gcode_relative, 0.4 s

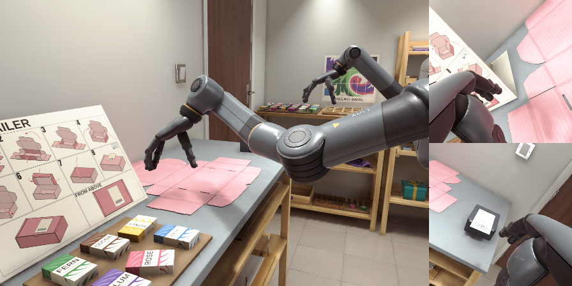R 450 -493 1082, 3 19 -98, 100 2 4, 96, tips 17 -13 122, 29 106 123, 6 107 125, -18 107 121. L 712 221 967, -15 20 -97, -93 -35 7, 96, tips 17 13 122, 29 -106 123, 6 -107 125, -18 -107 121. Base. Camera 209 938 1240, 45 -86 -24, -89 -46 -1

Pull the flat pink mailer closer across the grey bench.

T1 G91 G1 X101.8 Y51.9 Z-53.4 A3.1 B0.7 C5.8 S96.0
